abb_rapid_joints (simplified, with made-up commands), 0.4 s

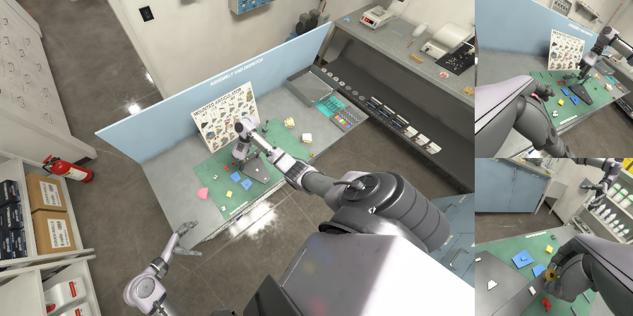R joints 14 19 82 54 -107 -100, 408 -321 157, -3 -2 -100, -27 96 -1, 18, tips 14 30 124, 22 64 125, 5 62 125, -12 43 56, -28 40 51. L joints -14 6 120 60 -90 8, 298 93 244, -50 -67 -55, -86 47 21, 96, tips 15 12 123, 26 -105 124, 5 -106 125, -16 -106 122, -40 -102 103. Torso joints 752. Base. Head -48 66. Camera 200 -44 962, 27 -30 -91, -74 -67 0
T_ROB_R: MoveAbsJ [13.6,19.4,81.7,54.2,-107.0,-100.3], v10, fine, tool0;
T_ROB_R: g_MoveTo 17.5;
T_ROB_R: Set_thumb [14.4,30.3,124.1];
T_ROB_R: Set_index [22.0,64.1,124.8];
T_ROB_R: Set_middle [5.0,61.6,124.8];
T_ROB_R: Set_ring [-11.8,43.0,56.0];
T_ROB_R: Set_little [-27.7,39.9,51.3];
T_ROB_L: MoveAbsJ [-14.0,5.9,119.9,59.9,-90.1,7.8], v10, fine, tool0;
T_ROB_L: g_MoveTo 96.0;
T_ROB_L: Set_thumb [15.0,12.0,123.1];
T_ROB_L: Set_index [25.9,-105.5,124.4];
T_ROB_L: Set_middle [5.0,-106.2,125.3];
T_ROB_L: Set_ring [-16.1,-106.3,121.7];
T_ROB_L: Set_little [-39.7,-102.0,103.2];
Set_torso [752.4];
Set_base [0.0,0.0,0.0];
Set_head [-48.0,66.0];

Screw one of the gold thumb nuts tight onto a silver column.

T_ROB_R: MoveAbsJ [13.3,19.6,82.5,54.4,-107.3,-99.7], v10, fine, tool0;
T_ROB_R: g_MoveTo 2.6;
T_ROB_R: Set_thumb [16.6,46.2,119.3];
T_ROB_R: Set_index [21.0,53.3,121.6];
T_ROB_R: Set_middle [5.0,57.6,123.8];
T_ROB_R: Set_ring [-11.7,43.1,56.0];
T_ROB_R: Set_little [-27.5,40.0,51.2];
T_ROB_L: MoveAbsJ [-14.0,5.9,120.0,60.0,-90.1,7.9], v10, fine, tool0;
T_ROB_L: Set_index [25.9,-105.4,124.4];
Set_base [0.1,-0.1,0.0];
